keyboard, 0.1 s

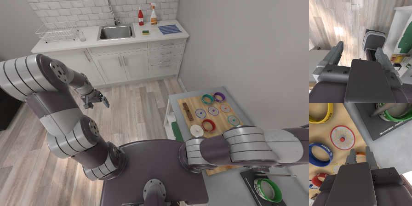R 549 716 42, 10 99 -3, -15 -2 -99, 30. L -358 570 357, 0 100 0, 100 0 6, 94. Base. Camera 802, 0 83 55, 100 0 0

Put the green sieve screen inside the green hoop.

R> d14 f1 w20 q3 l1
